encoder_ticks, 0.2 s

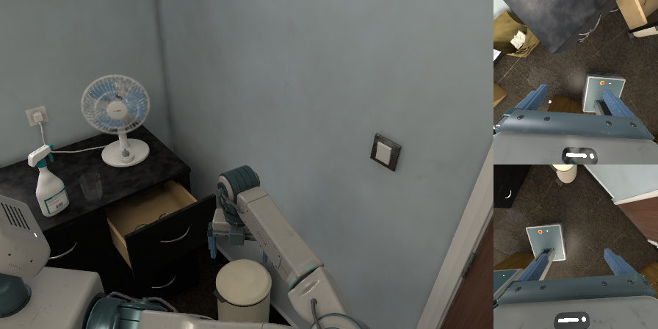R joints 33 113 132 -52 101 -142, 285 -412 596, 0 0 -100, 0 -100 0, 110. L joints -18 144 122 131 -48 25, 450 378 448, 0 0 -100, 0 -100 0, 110. Torso joints 641. Camera -401 -511 1369, 80 10 -59, 13 -99 1
2427,3334,3545,1461,3199,437,110,1844,3688,3436,3543,1503,2329,110,641

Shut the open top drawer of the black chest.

2428,3335,3544,1461,3199,436,110,1844,3689,3435,3544,1502,2328,110,615
